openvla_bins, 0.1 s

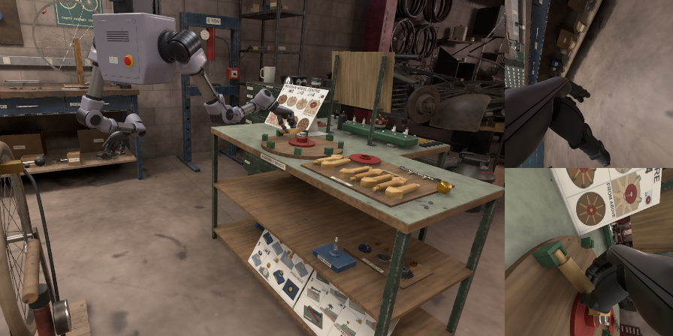R 198 -203 1703, 29 94 -18, 85 -17 50, 20, tips 13 28 124, 22 62 124, 5 62 125, -12 43 56, -28 40 51. L -797 -89 1851, -30 94 -15, 74 13 -66, 96, tips 15 12 123, 26 -105 124, 5 -106 125, -16 -106 122, -40 -102 103. Base. Camera 1232, 4 -94 -33

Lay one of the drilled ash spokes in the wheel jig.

128 130 129 128 128 128 0 128 128 128 128 128 128 128 128 128 128 128 128 128 128 128 128 128 128 128 128 128 255 128 128 128 128 128 128 128 128 128 128 128 128 128 128 128 128 128 128
